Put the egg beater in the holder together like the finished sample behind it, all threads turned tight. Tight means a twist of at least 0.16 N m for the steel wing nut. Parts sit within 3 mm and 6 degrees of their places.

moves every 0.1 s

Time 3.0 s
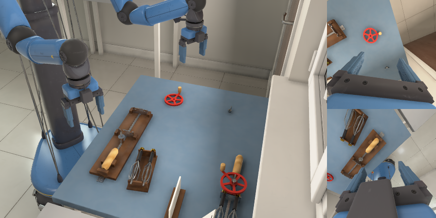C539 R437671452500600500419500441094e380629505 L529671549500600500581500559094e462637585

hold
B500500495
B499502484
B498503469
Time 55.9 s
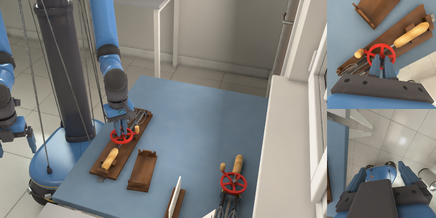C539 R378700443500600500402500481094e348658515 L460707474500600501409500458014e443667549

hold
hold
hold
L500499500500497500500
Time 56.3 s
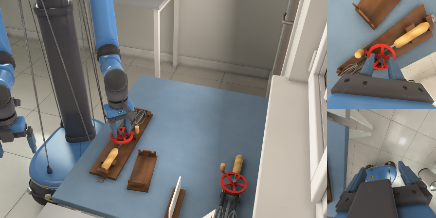C539 R378700443500600500402500481094e349658515 L460707474500600501410500457039e443667549

L500499501500477500500
L500500501500454500500
L500500500500444500500
L500500500500442499500
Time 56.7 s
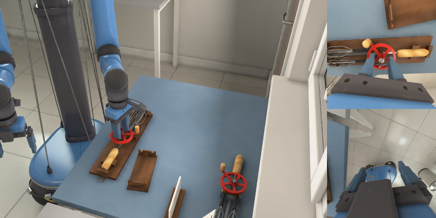C539 R378700443500600500402500481094e348658515 L460707474500600501457500410039e443667549

L500500500500441499500
L499500500500441500500
L500499500500442500500
L500499500500442500500
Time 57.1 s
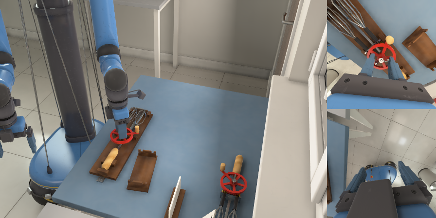C539 R378700443500600500402500481094e348658515 L460707474500600501543501410039e443667549

L500500500500441499500
L500500501500441499500
L500500501500442500500
L500500500500442500500
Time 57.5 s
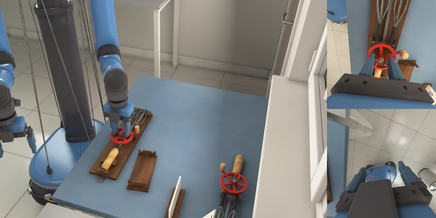C539 R378700443500600500402500481094e348658515 L460707474500600501597500477039e443668549

L500499500500441500500
L500499500500441500500
L500500500500441500500
L500500500500442500500
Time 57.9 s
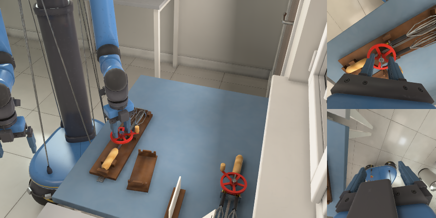C539 R378700443500600500402500481094e348658515 L460707474500600501578500562039e443667549

L500500500500442500500
L500499500500441500500
L500499500500441499500
L500500500500442499500
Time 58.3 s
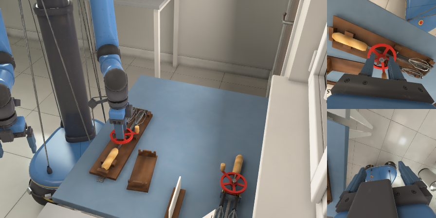C539 R378700443500600500402500481094e348658515 L460707474500600501500499600039e443667549

L499500501500442500500
L500500501500441500500
L500500500500441500500
L500499500500442499500
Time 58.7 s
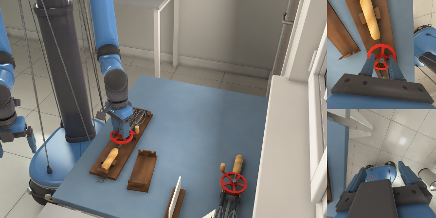C539 R378700443500600500402500481094e348658515 L460707474500600501422499562039e443667549

L500499500500442499500
L500500500500444500461
L500500500500464500500
L500500500500487500500
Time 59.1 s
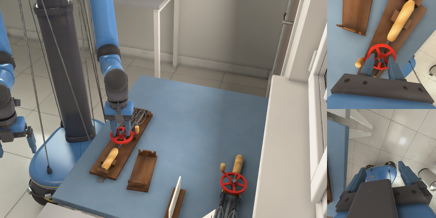C539 R378700443500600500402500481094e348658515 L460707474500600501400500502039e443667549

hold
hold
hold
hold
hold
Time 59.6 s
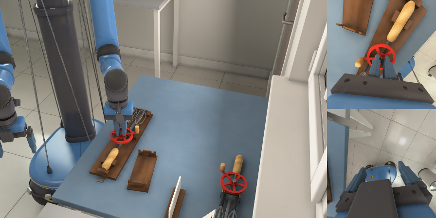C539 R378700443500600500402500481094e348658515 L460707474500600501400500502014e443667549

L500499500500503500500
L500499500500522500500
L500500500500545500500
L500500500499556500500
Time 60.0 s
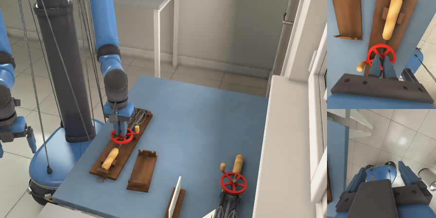C539 R378700443500600500402500481094e348658515 L460707474500600501407500536014e443667549

L500500500499558500500
L500500500500559500500
L501500500500559501500
L501500500500559501500
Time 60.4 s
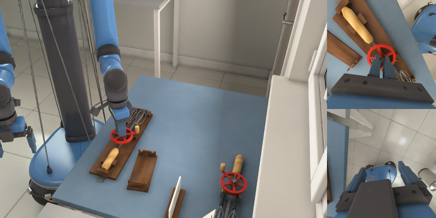C539 R378700443500600500402500481094e348658515 L460707474500600501469499595014e443667549

L501500500500559500500
L500500500500559500500
L500500500500558500500
L500500499500558500500
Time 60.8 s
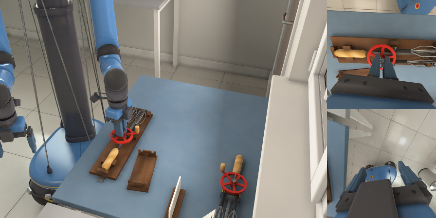C539 R378700443500600500402500481094e348658515 L460707474500600500555500583014e442668550

L501500499500559500500
L501500499500559500500
L500500500500559500500
L500500500500559500500
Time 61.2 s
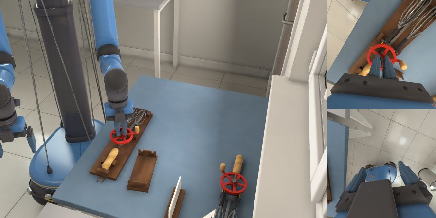C539 R378700443500600500402500481094e348658515 L460707474500600500600500509014e443668550

L500500500500559500500
L500500500500558500500
L500500500501558500500
L500500500501559500500
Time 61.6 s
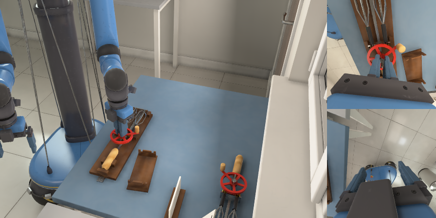C539 R378700443500600500402500481094e349658515 L460707474500600500569500428014e443668550

L500500500500559500500
L499500500500559501500
L499500500501559501500
L500500500500558500500
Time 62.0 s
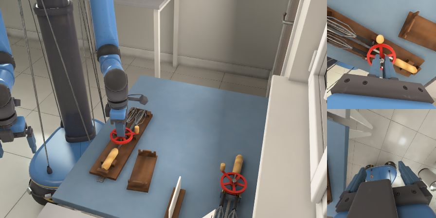C539 R378700443500600500402500481094e349658515 L460707474500600500486500401014e443667549

L500500501500558500500
L500500501501559500500
L500500500500556500500
L500500500500536501500
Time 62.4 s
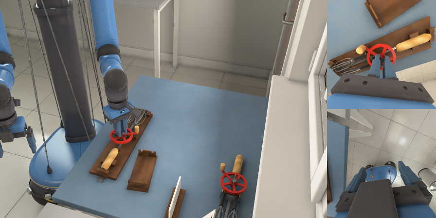C539 R378700443500600500402500481094e348658515 L460708474500600500415500447014e442668549

L500499501500513500500
hold
L500499500500500500500
L500499500501500500525
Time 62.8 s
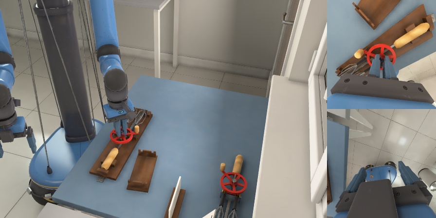C539 R378700443500600500402500481094e348658515 L460708474500600500410500457014e442668550

hold
L500500500500500500500
hold
hold
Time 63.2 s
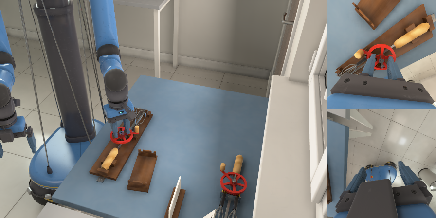C539 R378700443500600500402500481094e349658515 L460708474500600501410500457039e443667549

hold
L500499500500497500500
L500499500500478500500
L500500500500455500500
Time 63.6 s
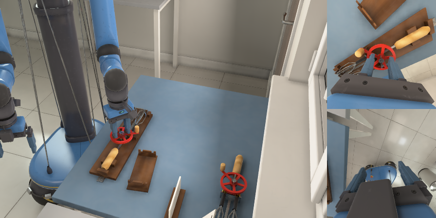C539 R378700443500600500402500481094e348658515 L460707474500600501417500445039e443667549

L500500501500444500500
L500499501500442500500
L500499500500441499500
L500500500500441499500
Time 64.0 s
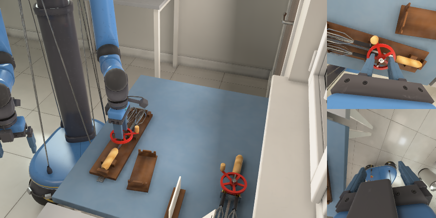C539 R378700443500600500402500481094e348658515 L460707474500600500489500401039e443667549

L500500500500441500500
L500500500500442500500
L500500500500442500500
L500500500500441500500
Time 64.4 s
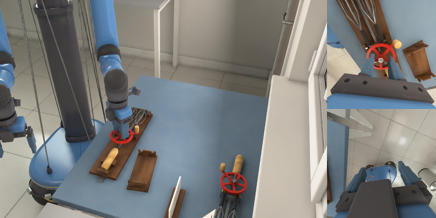C539 R378700443500600500402500481094e348658515 L460708474500600500570500429039e443667549

L500499501500441500500
L500499500500442500500
L500500500500442500500
L500500500500441500500
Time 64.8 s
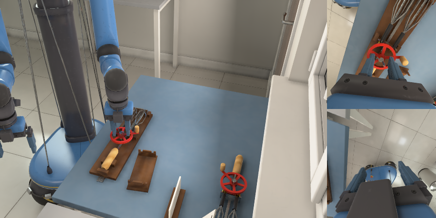C539 R378700443500600500402500481094e348658515 L460707474500600500599500511039e443667549

L499500501500441500500
L499500500500441500500
L500499500501442500500
L500499500500442500500
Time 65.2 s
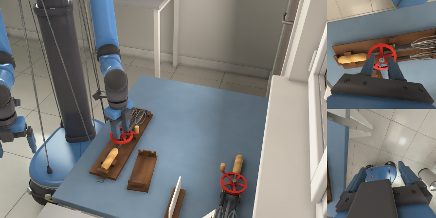C539 R378700443500600500402500481094e348658515 L460707474500600501553500584039e443667549

L500500500500441499500
L500500501500441499500
L500499500500442500500
L500500500500441500500
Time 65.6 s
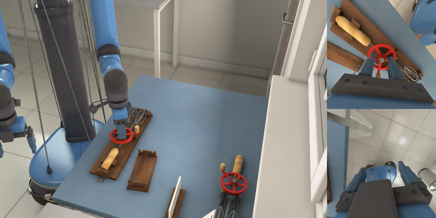C539 R378700443500600500402500481094e348658515 L460707474500600501467499595039e443667549

L500500500500441500500
L500500501500442500500
L500499501500442499500
L500499500500444499461
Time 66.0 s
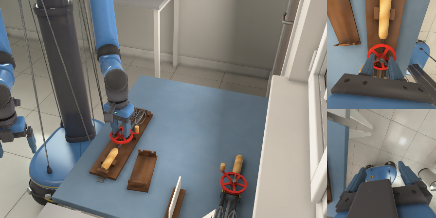C539 R378700443500600500402500481094e348658515 L460707474500600501406500533039e443667549

L500500500500464500500
L500500500500486500500
hold
hold
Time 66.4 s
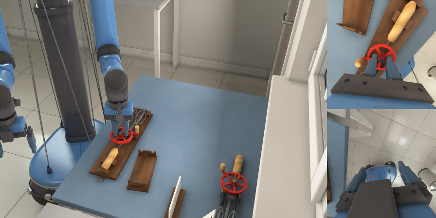C539 R378700443500600500402500481094e348658515 L460707474500600501400500501022e443667549

hold
hold
hold
L500500500500503500500
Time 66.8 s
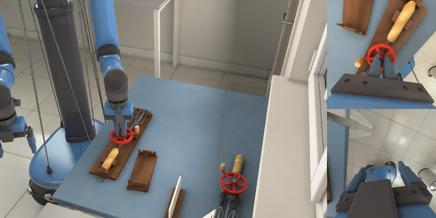C539 R378700443500600500402500481094e348658515 L460707474500600501400500502014e443667549

L500500500500523500500
L500500500500546500500
L500500500500556500500
L500500500500558501500
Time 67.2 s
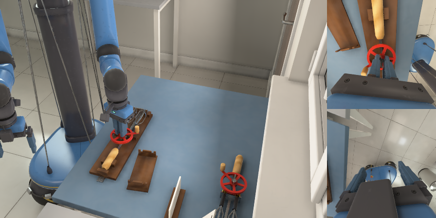C539 R378700443500600500402500481094e348658515 L460707474500600501423500564014e442667549

L500500500500559501500
L501500500500559501500
L501500500500559500500
L500500500500559500500
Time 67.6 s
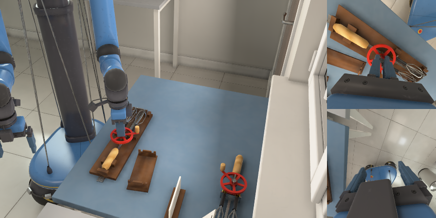C539 R378700443500600500402500481094e348658515 L460707474500600501503499600014e443667549

L500500500500559500500
L501500500500558500500
L501500500500558500500
L500500499500559500500
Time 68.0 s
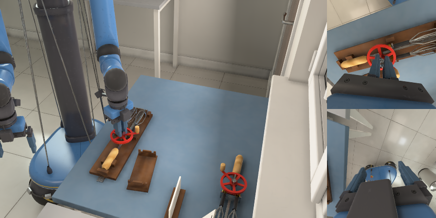C539 R378700443500600500402500481094e348658515 L460707474500600500580500561014e442668550

L500500499500559500500
L500500499501559500500
L500500500501559500500
L500500500500559500500
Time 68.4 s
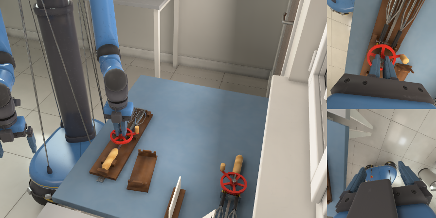C539 R378700443500600500402500481094e349658515 L460708474500600501597500475014e443667549

L500500500500559500500
L500500500500559500500
L500500500500558501500
L500500500501558501500
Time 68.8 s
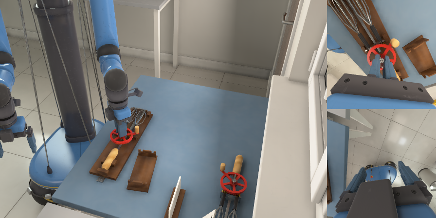C539 R378700443500600500402500481094e349658515 L460708474500600500542500409014e443668549

L500500500500559500500
L499500501500559500500
L499500501500559500500
L500500501500559501500
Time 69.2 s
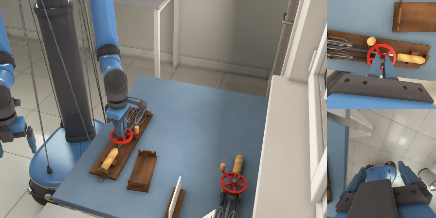C539 R378700443500600500402500481094e348658515 L460708474500600500454500411014e442668550

L500500500501559501500
L500500500501556500525
L500499500500536500500
L500499501500513500500
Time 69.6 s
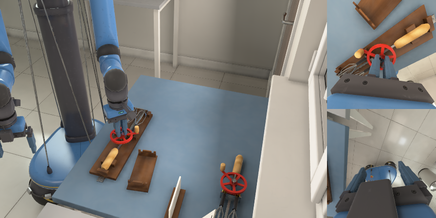C539 R378700443500600500402500481094e348658515 L460708474500600500410500457022e442667549

hold
L500499500
hold
L500500500500497500500
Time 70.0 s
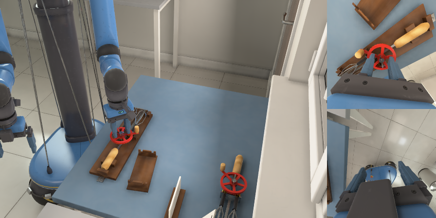C539 R378700443500600500402500481094e348658515 L460707474500600501410500457039e443667549

L500500500500477500500
L500501500500454500500
L500500500500444500500
L500500501500442500500
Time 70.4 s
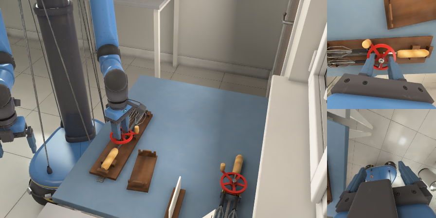C539 R378700443500600500402500481094e348658515 L460708474500600501457500410039e443667549

L500500501500441499500
L500500500500442499500
L500499500500442500500
L500499500500441500500
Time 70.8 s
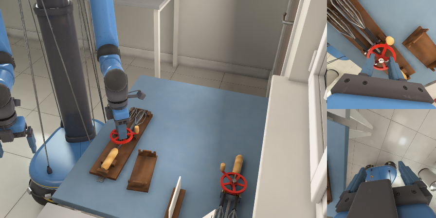C539 R378700443500600500402500481094e348658515 L460708474500600501543501410039e443668549

L500500500500441500500
L500500500500442500500
L500500500500442500500
L500500500500444500461
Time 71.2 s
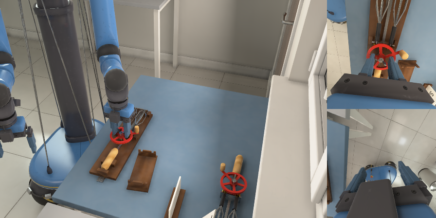C539 R378700443500600500402500481094e348658515 L460708474500600500597500477039e443668549

L500500500500464500500
L500499501500487500500
hold
L500500500
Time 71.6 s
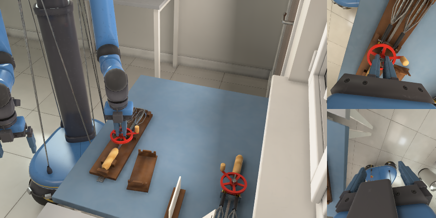C539 R378700443500600500402500481094e348658515 L460708474500600500600500499014e443668550

hold
hold
hold
L500500500500520500508
L500500500500540500500
